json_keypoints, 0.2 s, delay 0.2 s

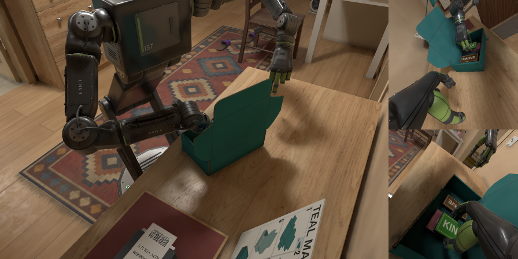R 394 7 37, 1 0 -100, 8 100 1, 47, tips 16 14 124, 24 76 125, 7 76 125, -10 43 56, -22 42 51. L 370 326 137, 1 -1 -100, -58 82 -1, 69, tips 15 -5 125, 24 -89 126, 7 -89 126, -10 -40 65, -21 -39 59. Base. Camera 919 -485 752, -59 46 -67, 63 78 -3
{"right": {"points": [392.7, 6.0, 156.8, 391.0, -26.9, 36.6, 396.3, 39.9, 37.0], "thumb": [15.7, 13.6, 124.3], "index": [24.0, 75.6, 125.2], "middle": [6.6, 75.6, 125.2], "ring": [-10.0, 43.0, 55.5], "little": [-21.7, 41.6, 50.5]}, "left": {"points": [368.6, 326.7, 256.9, 344.1, 362.1, 136.4, 395.4, 289.3, 137.5], "thumb": [15.3, -5.0, 124.8], "index": [23.9, -88.7, 125.9], "middle": [6.5, -89.5, 125.6], "ring": [-9.9, -39.7, 65.4], "little": [-21.4, -39.2, 59.4]}, "base": [0.0, 0.0, 0.000]}

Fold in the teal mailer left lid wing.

{"right": {"points": [392.1, 6.2, 153.7, 391.1, -19.2, 33.5, 395.1, 32.7, 33.8], "thumb": [17.0, 25.7, 122.6], "index": [23.4, 69.9, 125.1], "middle": [6.4, 69.9, 124.0], "ring": [-10.1, 43.3, 55.3], "little": [-21.0, 40.8, 51.1]}, "left": {"points": [406.8, 325.0, 261.1, 372.7, 334.5, 140.2, 426.4, 279.9, 145.1], "thumb": [15.4, -11.0, 124.8], "index": [23.9, -86.7, 125.9], "middle": [6.5, -85.5, 125.6], "ring": [-9.9, -39.7, 65.6], "little": [-20.8, -39.9, 59.1]}, "base": [0.1, -0.1, 0.000]}
